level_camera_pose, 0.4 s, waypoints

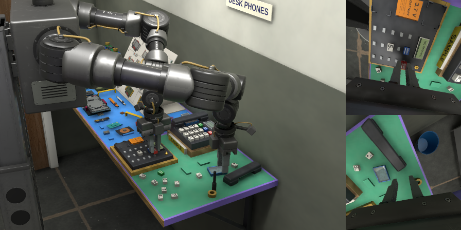R 159 804 1212, 0 100 0, 25 0 -97, 31. L -68 817 1346, 0 100 0, 88 0 47, 14. Base. Camera 881, 0 45 89, 100 0 0
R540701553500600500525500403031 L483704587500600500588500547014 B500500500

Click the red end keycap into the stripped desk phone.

L483706586500600500588500547000
